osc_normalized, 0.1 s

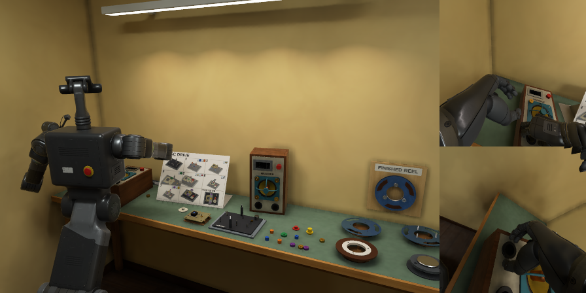R 365 174 146, 0 -1 -100, 42 91 -1, 48, tips 15 15 124, 24 78 125, 6 78 125, -10 39 63, -22 39 58. L 397 280 341, 24 -67 -71, -94 -34 0, 28, tips 15 -25 124, 24 -69 125, 7 -69 125, -10 -40 66, -21 -39 60. Base. Camera -1314 -908 836, 94 21 -26, 21 -98 -2

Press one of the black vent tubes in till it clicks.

[0.000, 0.001, 0.003, 0.000, 0.000, 0.000, 0.00, 0.000, 0.000, 0.000, 0.000, 0.000, 0.000, 0.000, 0.000, 0.000, 0.000, 0.006, 0.004, 0.000, 0.000, 0.000, 0.000, 0.000, 0.000, 0.000, 0.000, 0.000, 0.41, 0.000, 0.000, 0.000, 0.000, 0.000, 0.000, 0.000, 0.000, 0.000, 0.000, 0.000, 0.000, 0.000, 0.000, 0.000, 0.000, 0.000, 0.000]
